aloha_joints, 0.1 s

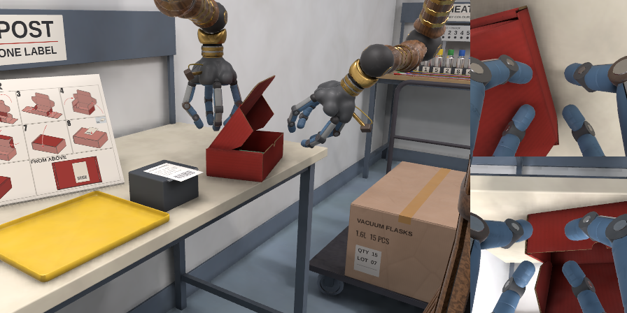R joints 68 48 -147 135 -18 -91 43, 428 -104 948, 66 0 -75, 53 70 47, 56, tips 0 -38 179, 38 0 179, 0 38 179, -37 0 179. L joints 30 69 -102 96 68 -81 -63, 640 43 979, 0 0 -100, 69 73 -1, 56, tips 0 38 179, 38 0 178, 0 -38 179, -38 0 179. Torso joints 533. Base. Camera -103 1083 1264, 52 -80 -29, -84 -54 0
[0.520, 1.209, -1.778, 1.671, 1.186, -1.409, -1.108, 0.29, 0.000, 0.038, 0.179, 0.038, 0.000, 0.178, 0.000, -0.038, 0.179, -0.038, 0.000, 0.179, 1.192, 0.831, -2.571, 2.356, -0.317, -1.587, 0.756, 0.29, 0.000, -0.038, 0.179, 0.038, 0.000, 0.179, 0.000, 0.038, 0.179, -0.037, 0.000, 0.179, 0.533, 0.000, 0.000, 0.000]

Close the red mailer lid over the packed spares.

[0.521, 1.210, -1.778, 1.675, 1.185, -1.410, -1.105, 0.29, 0.000, 0.038, 0.178, 0.038, 0.000, 0.178, 0.001, -0.038, 0.178, -0.039, 0.000, 0.179, 1.076, 0.777, -2.561, 2.255, -0.366, -1.603, 0.835, 0.29, 0.000, -0.037, 0.179, 0.038, 0.000, 0.178, 0.000, 0.038, 0.179, -0.038, 0.000, 0.178, 0.532, 0.000, 0.000, 0.000]
